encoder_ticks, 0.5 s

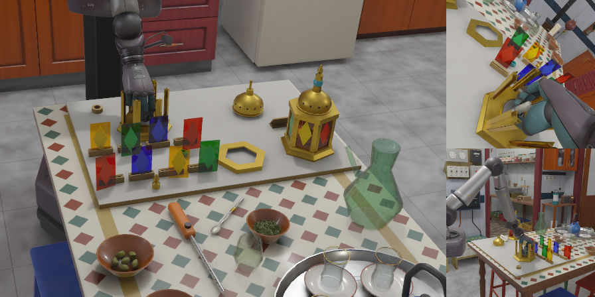R joints -8 46 8 112 4 -16 -12, 535 150 62, 1 1 -100, 95 32 1, 15, tips 15 30 124, 24 62 125, 6 59 125, -10 43 56, -22 42 51. Torso joints 685. Camera 2153 218 1039, -83 8 -55, 4 100 8
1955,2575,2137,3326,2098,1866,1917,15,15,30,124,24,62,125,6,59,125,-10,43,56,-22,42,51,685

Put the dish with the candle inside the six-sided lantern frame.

1956,2576,2137,3326,2097,1866,1917,30,14,25,124,24,70,125,6,70,125,-10,41,60,-21,39,55,685
